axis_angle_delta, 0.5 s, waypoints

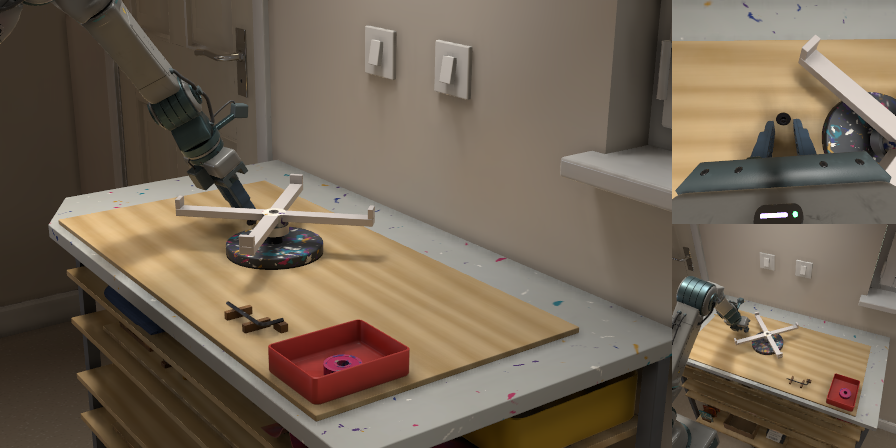R 690 54 44, 50 -3 -86, 5 -100 7, 26. Camera -107 -1462 599, 52 79 -33, 84 -55 -1

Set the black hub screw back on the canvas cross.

position: 0.9 -0.1 -1.3; rotation: 0.00 0.07 -1.00 0.3; gripper: 2.3
